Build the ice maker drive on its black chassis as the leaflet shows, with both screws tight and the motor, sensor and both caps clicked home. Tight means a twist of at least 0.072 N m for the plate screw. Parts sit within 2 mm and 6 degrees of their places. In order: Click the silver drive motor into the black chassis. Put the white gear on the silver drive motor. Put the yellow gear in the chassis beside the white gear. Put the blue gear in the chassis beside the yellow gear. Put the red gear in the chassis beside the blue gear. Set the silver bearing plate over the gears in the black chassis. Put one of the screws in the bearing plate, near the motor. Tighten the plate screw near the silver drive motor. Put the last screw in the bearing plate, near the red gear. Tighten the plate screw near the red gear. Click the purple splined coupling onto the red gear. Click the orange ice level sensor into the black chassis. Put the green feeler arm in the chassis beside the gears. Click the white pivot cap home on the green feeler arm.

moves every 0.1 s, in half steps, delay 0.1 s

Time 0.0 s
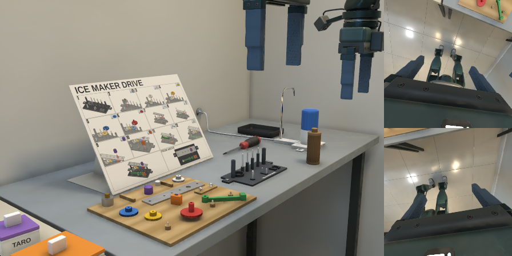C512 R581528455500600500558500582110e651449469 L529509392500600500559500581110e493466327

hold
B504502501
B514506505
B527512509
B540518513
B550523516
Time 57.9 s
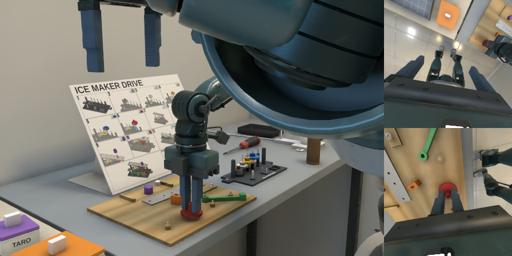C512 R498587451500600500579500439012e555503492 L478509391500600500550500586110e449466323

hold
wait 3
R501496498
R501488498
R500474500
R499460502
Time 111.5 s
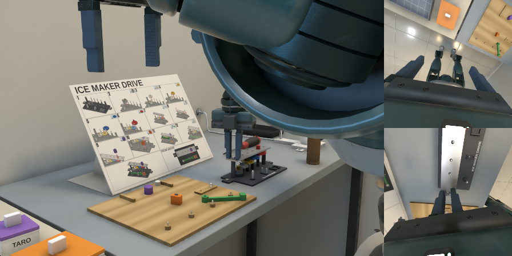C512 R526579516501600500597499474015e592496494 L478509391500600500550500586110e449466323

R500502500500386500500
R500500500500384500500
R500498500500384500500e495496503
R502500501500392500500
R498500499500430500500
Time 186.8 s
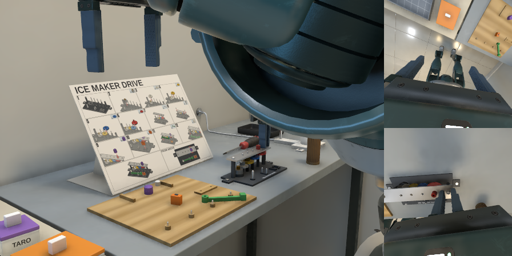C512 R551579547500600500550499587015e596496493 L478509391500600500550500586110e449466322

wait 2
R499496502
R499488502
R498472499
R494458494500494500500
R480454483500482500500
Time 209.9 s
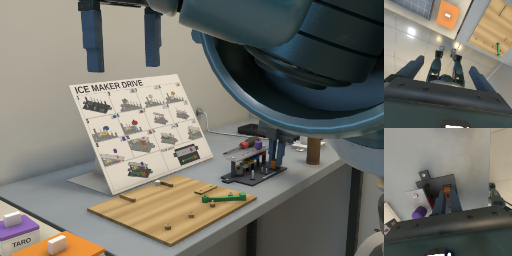C512 R557589534496599512577510437013e612496488 L478509391500600500550500586110e448467323

R499504502483500493500
R499502502485500495500
R498502499490500497500
R500502500
hold
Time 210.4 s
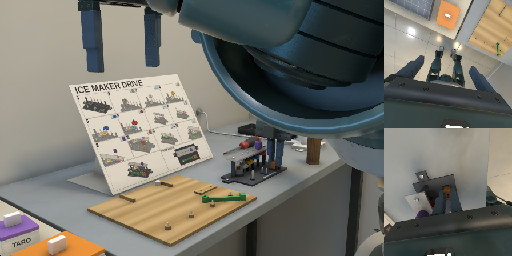C512 R557590534500600501577500437013e606497490 L478509391500600500550500586110e448467323

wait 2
R500502500
R500506500
R500510500
R500516500
R500520500
R500526500
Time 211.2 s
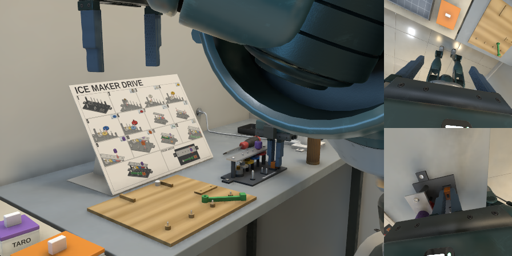C512 R557590534500600501577500437013e606497491 L478509391500600500550500586110e448466323

R500528500
R500530500
hold
hold
hold
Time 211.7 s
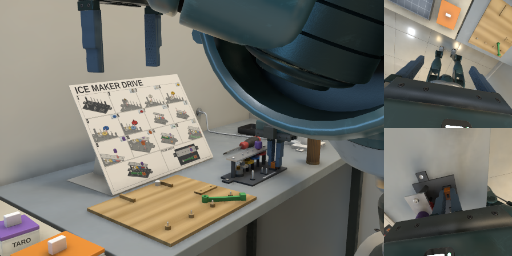C512 R557590535500600501577500437013e605498491 L478509390500600501550500586110e448466323

R500522500
R500514500
R498508499
R498502499
R498500499
R498498499
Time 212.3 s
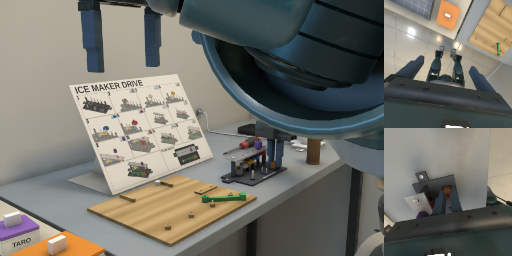C512 R557590535500600501577500437013e606498491 L478509391500600500550500586110e449467323

hold
hold
R498498499500500500510
R498498499500500500506
hold
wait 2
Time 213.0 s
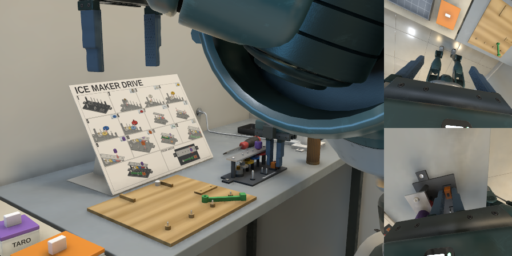C512 R557590534500600500577500437019e606498491 L478509391500600500550500586110e449466323

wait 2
R502494501
R502486501
R500470500
R498452499
R500432500
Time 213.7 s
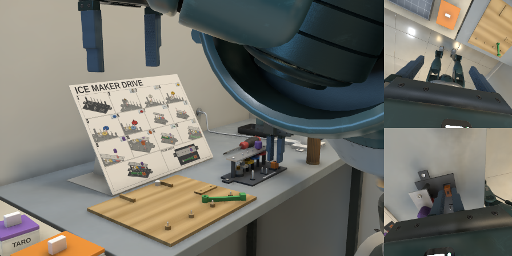C512 R557585535500600501577500437019e607497490 L478509391500600500550500586110e448466323

R499420496
R492424485500504500500
R479438472498510499503
R463458450498518499500
R452476432500524500500
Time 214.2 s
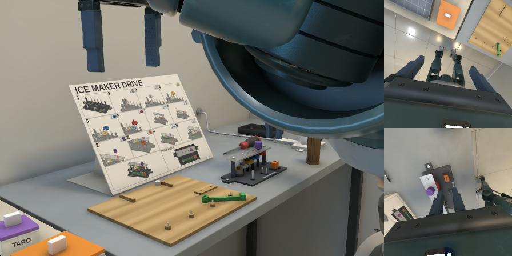C512 R554567531500600501574500433022e613495487 L478509391500600500550500586110e448466323

R442492418500528500500
R436500412498530499500
R431504406497532501500
R432504405499534502500
R436504406500534500500
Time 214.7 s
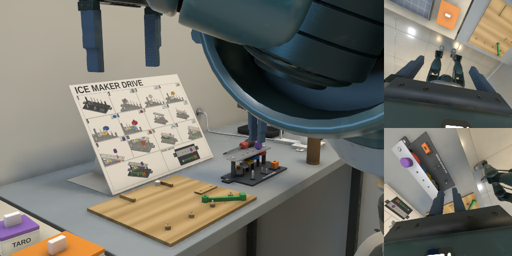C512 R539566509500600501555500416022e611495489 L478509391500600500550500586110e449466323

R434504405498534499500e447496521 Le500500500
R431504406497534501500
R433502409499534502500
R440510413500532500500
R447518424500528500500
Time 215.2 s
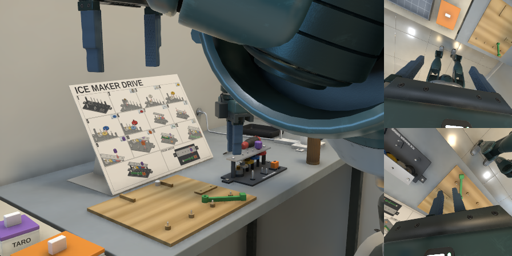C512 R522567484500600501528501404022e597495493 L478509391500600500550500586110e448466323

R460532443497522501500
R472546462497514501500
R487556481500508500500e470512503
R496556494e477510501
R500542500
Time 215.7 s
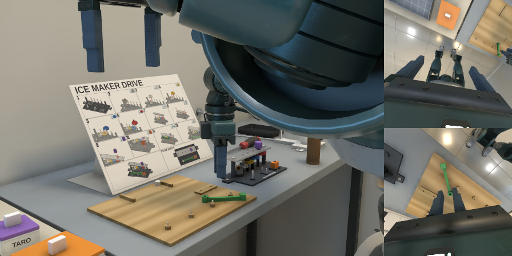C512 R514577473500600500513500401022e583498495 L478509391500600500550500586110e449466323

R500526500
R502514501
hold
hold
hold
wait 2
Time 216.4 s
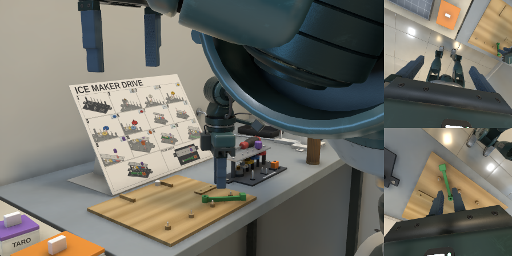C512 R514582473500600500514500401022e581499495 L478509391500600500550500586110e449467323

R497498501
hold
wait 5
R498506499
R494514498
R492526499
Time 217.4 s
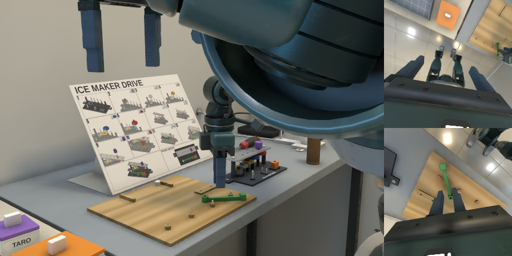C512 R514582473500600500514500401022e580499495 L478509391500600500550500586110e448467323

R492532499
R496534501
R498528499
R500518500
R500510500
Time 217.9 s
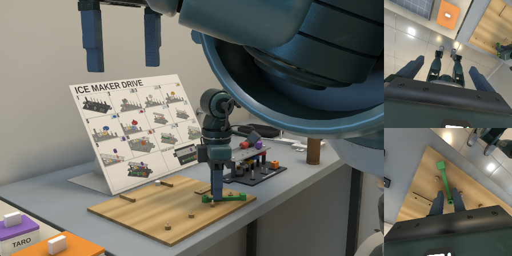C512 R512590473500600500514500401022e577502495 L478509391500600500550500586110e448467323

hold
hold
hold
R500500500500500500478
hold
hold
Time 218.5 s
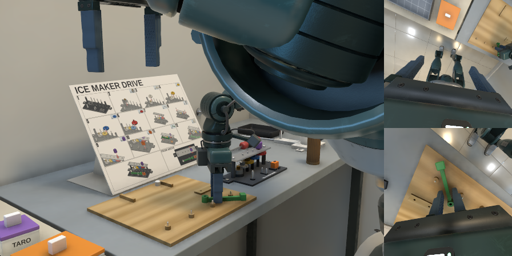C512 R512591473500600500514500401020e576503495 L478509391500600500550500586110e448467323

hold
hold
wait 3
R500496500
R500490500
R500476500
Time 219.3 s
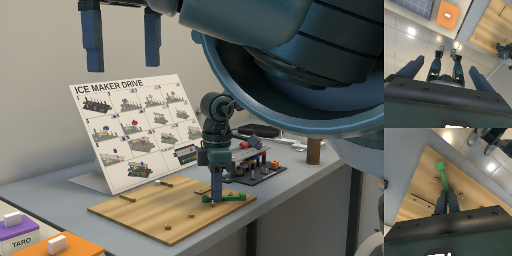C512 R512591473500600500514500401007e577503495 L478509391500600500550500586110e448467323

R500460500
R500440500
R501428498
R501420503500498500500
R504420506498496499500
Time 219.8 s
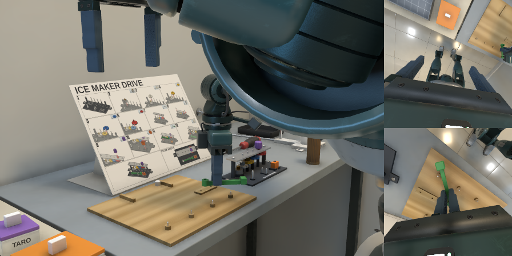C512 R513579473500600500514500401007e580499495 L478509391500600500550500586110e448467323

R514432521498490499500
R528448538500482500500
R544468560500470500500
R553482576500462500500
R558492586500458500500
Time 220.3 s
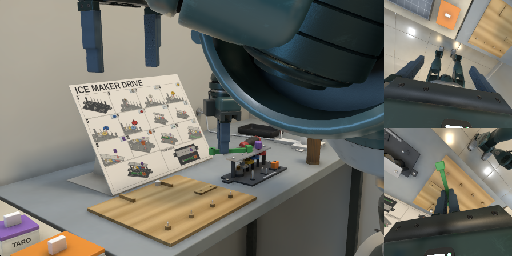C512 R518563481499600500527500404007e591495495 L478509391500600500550500586110e448467323

R560496589502456501500
R562498589503456499500
R562498589503456499500
R559502584500458500500
R553510576500462500500
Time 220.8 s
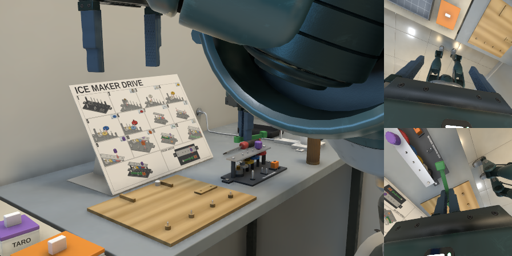C512 R533562503500600500561500421007e607495490 L478509391500600500550500586110e449467323

R538526558502470501500
R525542540502480501500
R513558519501488498500
R504568508
R499566502
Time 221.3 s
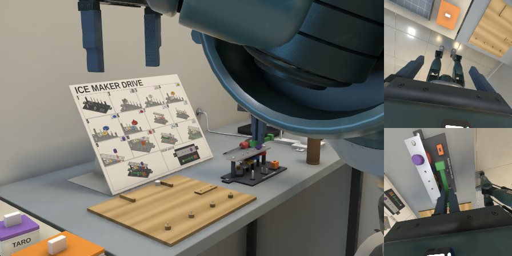C512 R542570517500600500577500437007e610495489 L478509391500600500550500586110e449467323

R500558500
R500542500
R500526500
R500512500e496494505
hold
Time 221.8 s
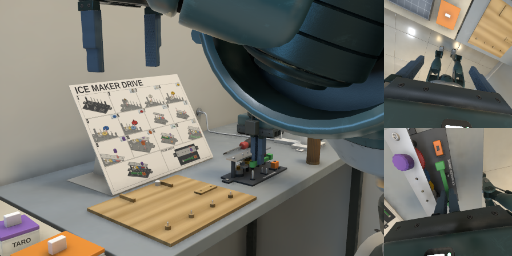C512 R542583517500600500578500437007e606497491 L478509391500600500550500586110e449467323

hold
hold
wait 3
R500504500
R500506500502500501500
R500510500
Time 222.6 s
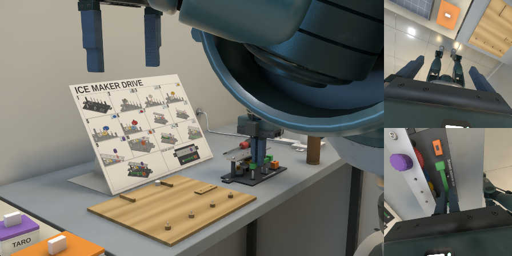C512 R542584517500600500578500437007e605496491 L478509391500600500550500586110e448466323

R500510500
R500508500
R500506500
hold
hold
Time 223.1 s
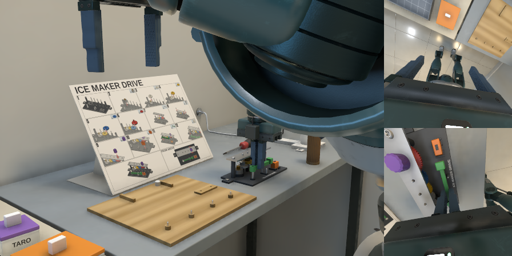C512 R542586517500600501578501437007e605497491 L478509391500600500550500586110e448466323

hold
R499506502
R499514502
R500522500
R500522500
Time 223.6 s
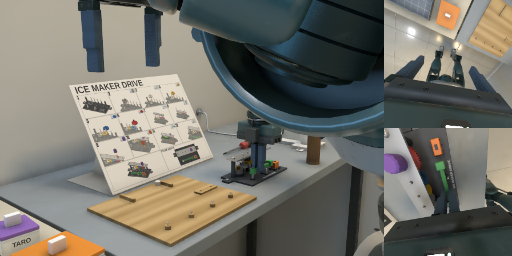C512 R542588517500600500578500437007e604497491 L478509391500600500550500586110e448466323

R500516500
R500510500
hold
hold
hold
R500502500500500500510
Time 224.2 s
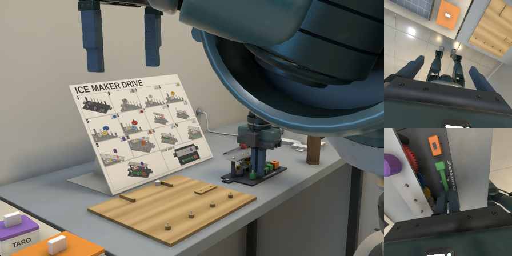C512 R542591517500600500578501437007e603498492 L478509391500600500550500586110e448466323

R500502500500500500508
R500502500
hold
hold
hold
R500494500
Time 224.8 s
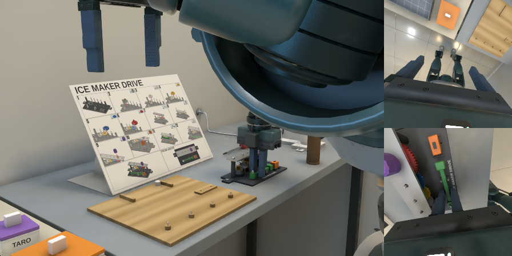C512 R542591517499600500578501437015e603498492 L478509391500600500550500586110e448466323

R500486500
R500470500
R500454500
R500436500
R498424499
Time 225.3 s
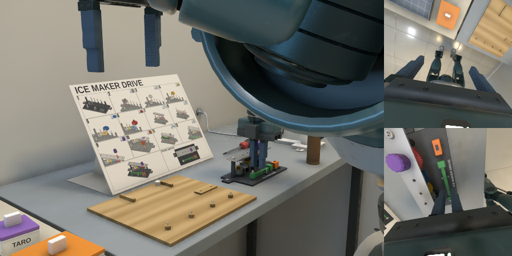C512 R542584517499600500578501437015e605497491 L478509391500600500550500586110e448466323

R487424496
R471434491500500500512
R447454487
R426474481
R407488476e421494525 Le501500498
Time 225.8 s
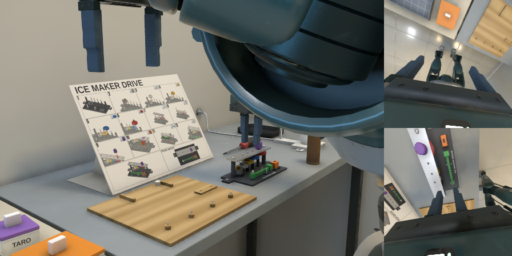C512 R535568515499600501578501437027e606495490 L478509391500600500550500586110e448466323

R397496473498500499500
R393498474
R393502472
R393502472
R393502474
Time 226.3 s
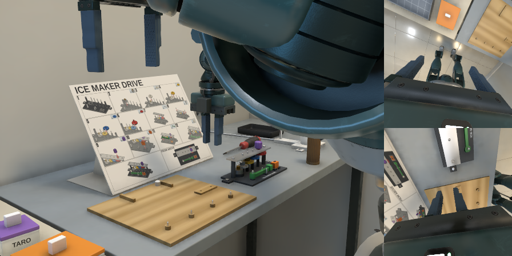C512 R508567508500600500578500437027e583494495 L478509391500600500550500586110e449466323

R393500474
R395500473
R407508474
R419516478
R440532485
